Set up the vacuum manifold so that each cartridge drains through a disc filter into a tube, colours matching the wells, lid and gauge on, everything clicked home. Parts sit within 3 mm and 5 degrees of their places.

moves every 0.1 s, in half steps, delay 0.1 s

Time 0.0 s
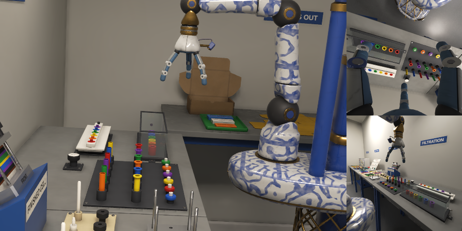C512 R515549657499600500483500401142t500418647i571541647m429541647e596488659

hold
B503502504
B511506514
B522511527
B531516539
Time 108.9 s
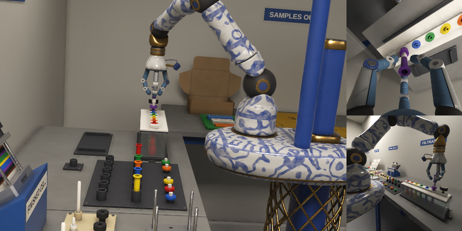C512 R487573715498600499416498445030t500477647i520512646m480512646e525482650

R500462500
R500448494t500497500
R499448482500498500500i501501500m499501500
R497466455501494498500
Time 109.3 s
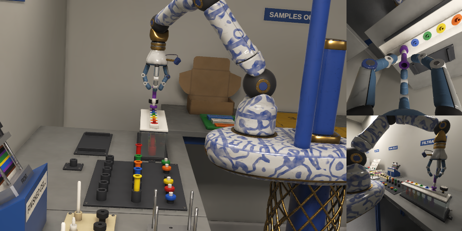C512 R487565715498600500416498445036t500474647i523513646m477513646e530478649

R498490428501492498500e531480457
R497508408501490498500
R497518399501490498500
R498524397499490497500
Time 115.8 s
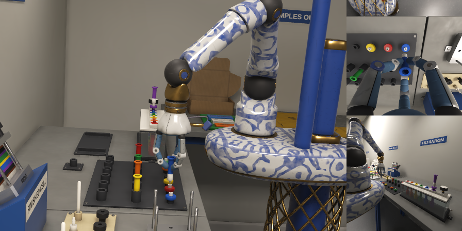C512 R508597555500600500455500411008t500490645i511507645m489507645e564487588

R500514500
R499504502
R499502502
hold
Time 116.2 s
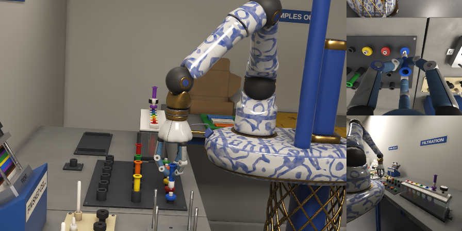C512 R508600555500600500455500411008t500490645i511507645m489507645e563488587

hold
hold
R502500501498500504500
R504502502496500505500
R502506501t500533475i459476456
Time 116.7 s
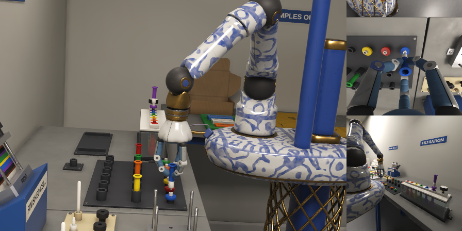C512 R508601556498600499455499411008t500490645i511507645m489507645e564487588

R500508500
R500512500
R502512501
R502514501
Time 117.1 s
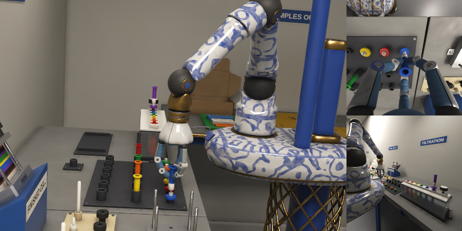C512 R508602556498600498455497411008t500490645i511507645m489507645e563488587

R500518500
R500522500
R500526500
R499524502t500533474i460477457
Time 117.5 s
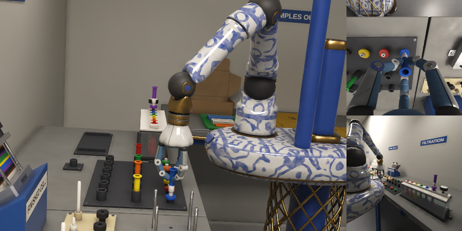C512 R508604555498600498455497411008t500490645i511506645m489507645e562489586

R500528500
hold
hold
R502506501
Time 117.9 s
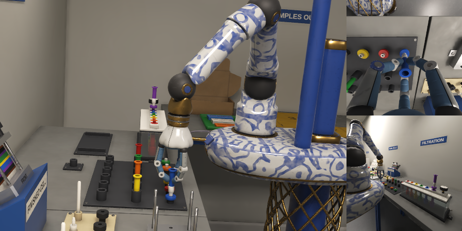C512 R508605555497600497455497411008t500490644i511507645m489507645e562489586

R502482501
R500452500e520480515
R497422507500502500500
R496424535503506499500
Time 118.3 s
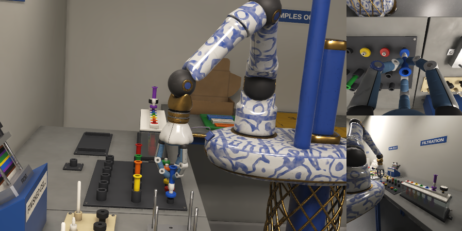C512 R508595556498600498454497411008t500490644i511507645m489507645e565484590

R490440565503508499500
R487458588501510498500
R487470603501510498500
R484476610503510499500e499470554
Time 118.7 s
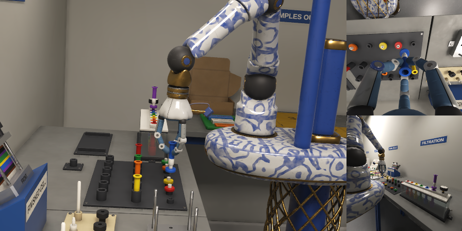C512 R506586570499600498449498414008t500490644i511507645m489507645e566475603

R484478610503510499500
R487478609503512497500
R485478613503512497500
R483478612503510499500
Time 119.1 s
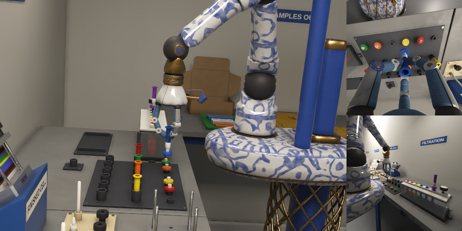C512 R503581594500600499442499418008t500490644i511507645m489507645e565470616

R484478610502510501500e499482554
R484478610502512501500e500486548
R484480610503512499500
R483480612503510499500
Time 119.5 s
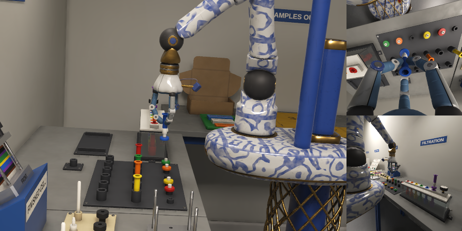C512 R499576621500600499435499424008t500490644i511507645m489507645e564466627

R485478613502510501500
R485478613502510501500
R485478613502512501500
R484480610503512499500e479504498
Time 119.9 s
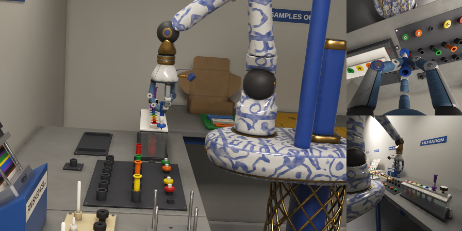C512 R496572644500600499429499429008t500490644i511507645m489507645e563465635

R484478610503510499500e469508485
R484480610503510499500e459512485
R483480612502510501500e449514492
R483480612502512501500
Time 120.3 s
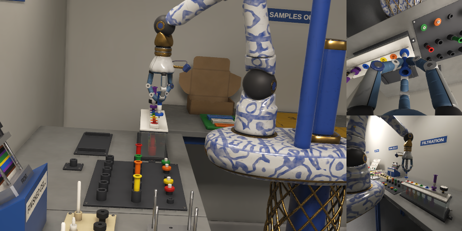C512 R493568665500600499425500434008t500490644i511507645m489507645e555467633

R484480610502512501500
R484482610503510499500
R487484609503510499500e430528523
R488496601502510501500e432530528
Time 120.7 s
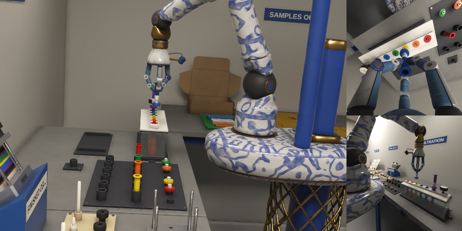C512 R489563689501600500420500440008t500490644i511507645m489507645e541472637

R490512587502510501500
R494528556
R496536524502504501500
R500526504
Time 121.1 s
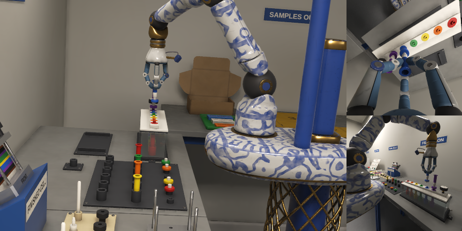C512 R487567704501600500416500445008t500490644i511507645m489507645e530478643

R500514500
R500506500499500502500
hold
hold
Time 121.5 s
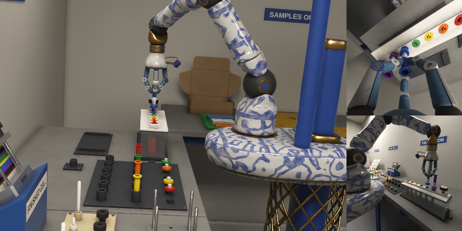C512 R487570705500600500416500446008t500490644i511507645m489507645e530478643

hold
hold
R500502500501500503500
R503504499500500504500
R503504499500500504500
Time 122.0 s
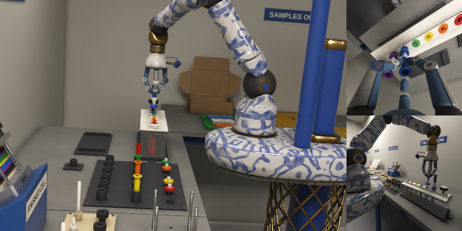C512 R487570705499600500416499446008t500490644i511507645m489507645e531477643

R500506500
R500508500
R500512500
R500514500
